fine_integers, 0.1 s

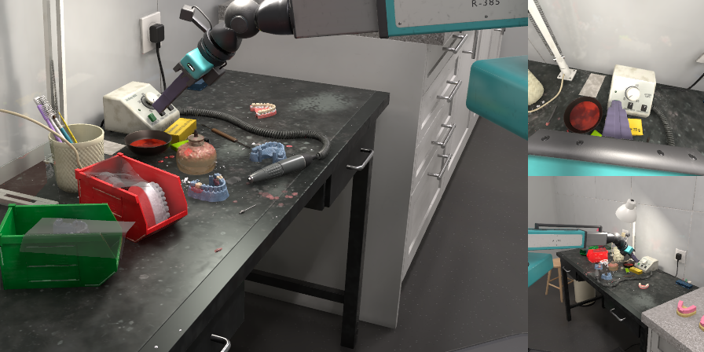R 570 643 75, 47 49 -73, 73 -69 1, 0. Camera -851 1007 587, 84 -35 -42, -38 -93 2
56972,64274,7495,-24637,-10699,-9797,0

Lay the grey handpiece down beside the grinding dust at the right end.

53048,61445,10055,-24419,-12856,-8746,4000
